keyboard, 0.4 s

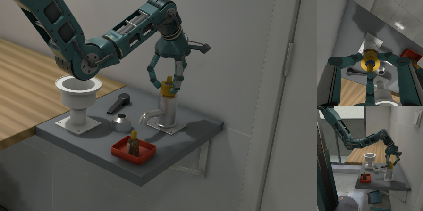R 76 596 1393, 0 100 0, -61 0 -80, 45, tips 0 -30 151, 27 15 152, -27 16 153. Base. Camera 1606, 3 43 90, 100 -8 0

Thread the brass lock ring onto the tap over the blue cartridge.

> a13 s15 q19 z29 thumb 0 -18 1 index 13 8 2 middle -18 11 0
